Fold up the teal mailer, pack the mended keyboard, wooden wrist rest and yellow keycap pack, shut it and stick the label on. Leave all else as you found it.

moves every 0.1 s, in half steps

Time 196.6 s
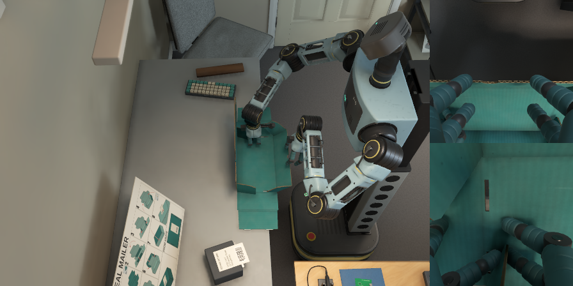C556 R531898521507599512501512401058t519434631i519508630m481509627r481493624e571828575 L568879488478598500499500400060t518538631i519462631m481462631r481538631e584843414

hold
hold
L496512502
L496524502
L492542502
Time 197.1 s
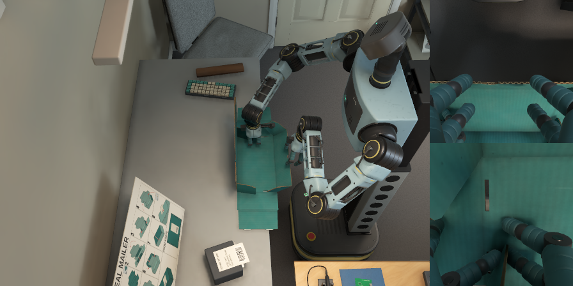C556 R531898521507599512501512401060t519432630i519508630m481509627r481493624e571828575 L567881488478598500499500400060t518538631i519462631m481462631r481538631e584844414

R500522507 L489552503
L481550500499500497500
L474538500500500496500
L464514501501500491500
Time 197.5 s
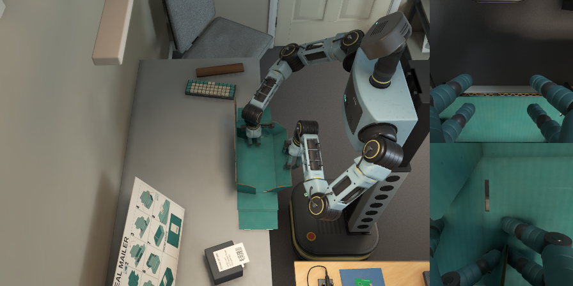C556 R531898521507599512501512401060t519432630i519508630m481509627r481493624e571828575 L565888488479598500499500400060t518538631i519462631m481462631r481538631e585844413

L454494502500500486500
L447482502500500481500
L441480503500500477500
L439482504500500477500
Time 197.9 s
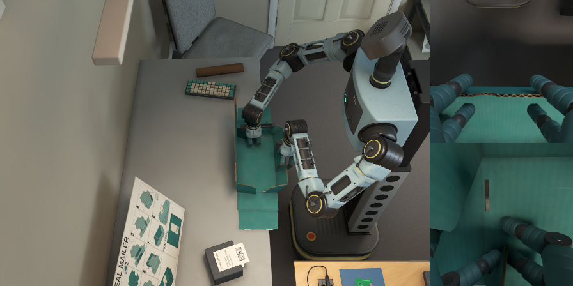C556 R531898521507599512501512401060t519432630i519508630m481509627r481493624e571828575 L558887488487599500499500400060t518538631i519462631m481462631r481538631e582842415

L440486502500500477500
L447492502500500481500
L458496502i500500501
Rt500499500i500504502 L473498502500500493500t500500501
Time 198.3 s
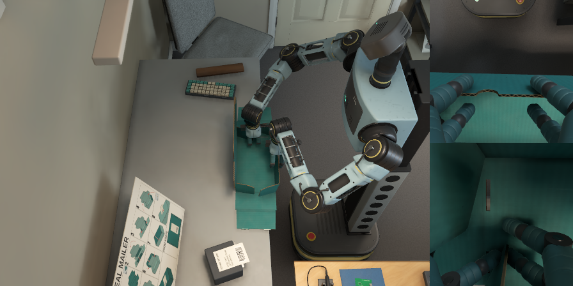C556 R531898522507599512501512401061t519432630i519509630m481509627r481493624e571828575 L551885488499600500498500400059t518538631i519463631m481462631r481538631e578840418

R502524504504502498500t499498500i500505503
Ri500506503
Rt499500500 Li500498500
R503522507t500501500i500508503 Lt500500499
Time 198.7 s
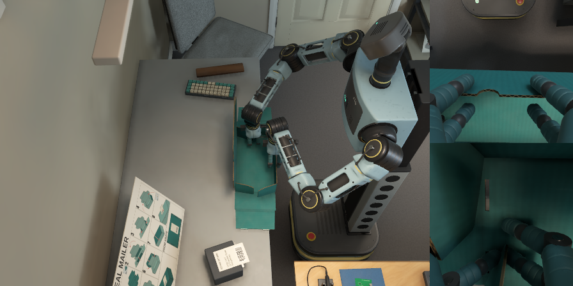C556 R531898521507599513500513401062t518430630i519508630m481508627r481493625e571828574 L549884488500600500498500400059t518538632i519463632m481462631r481538631e578840418

Rt501502500i500510503 Li500498500
Li500497500
hold
Rt500502500i500500501 Li500497499
